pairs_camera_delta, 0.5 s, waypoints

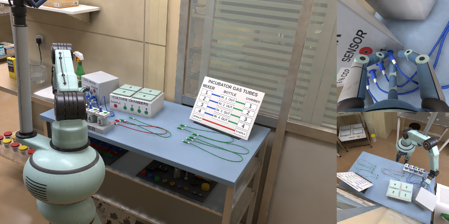R -469 -75 2163, 61 26 75, -25 96 -13, 26, tips 0 -20 146, 19 11 147, -18 11 146. Base. Camera 897, 5 -91 -42

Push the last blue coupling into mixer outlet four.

position x=-15 y=-14 z=-18 rotation rx=+0.0 ry=+0.0 rz=-0.1 grip=+3 thumb thumb_x=+0 thumb_y=-1 thumb_z=+1 index index_x=+0 index_y=+0 index_z=+0 middle middle_x=-3 middle_y=+3 middle_z=+0 | base forward=+0 left=+0 turn_left=+0.0
